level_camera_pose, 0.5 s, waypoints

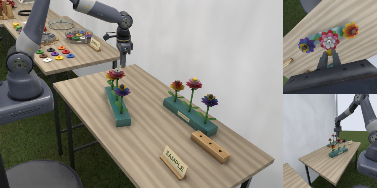R -55 605 1302, 0 100 0, -28 0 96, 18. Base. Camera 876, 3 51 86, 100 -6 0
R486651576500600500472500596018 B500500500

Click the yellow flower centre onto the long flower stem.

R481652575500600500472500596000
